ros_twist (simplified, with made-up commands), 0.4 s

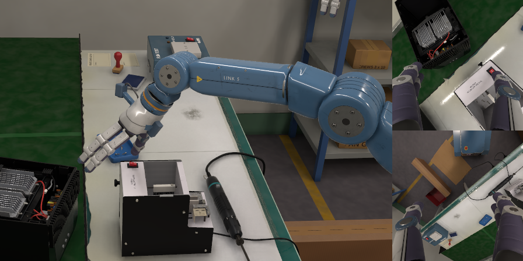R 549 -225 1245, 0 0 -100, 0 100 0, 126, tips 0 -75 146, 12 74 147, -12 74 147. L 778 357 1022, 48 18 -86, -10 -96 -26, 126, tips 0 75 145, 12 -74 147, -12 -74 147. Camera 120 1256 1728, 41 -77 -50, -86 -50 7

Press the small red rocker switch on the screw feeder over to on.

right_twist: {linear: {x: 0.000, y: 0.000, z: 0.001}, angular: {x: 0.00, y: 0.00, z: 0.00}}
right_gripper: {position: 0.126}
right_thumb: {thumb_x: 0.000, thumb_y: 0.000, thumb_z: 0.000}
right_index: {index_x: 0.000, index_y: 0.000, index_z: 0.000}
right_middle: {middle_x: 0.000, middle_y: 0.000, middle_z: 0.000}
left_twist: {linear: {x: 0.025, y: 0.015, z: -0.026}, angular: {x: 0.00, y: 0.00, z: 0.00}}
left_gripper: {position: 0.126}
left_thumb: {thumb_x: 0.000, thumb_y: 0.000, thumb_z: 0.000}
left_index: {index_x: 0.000, index_y: 0.000, index_z: 0.000}
left_middle: {middle_x: 0.000, middle_y: 0.000, middle_z: 0.000}
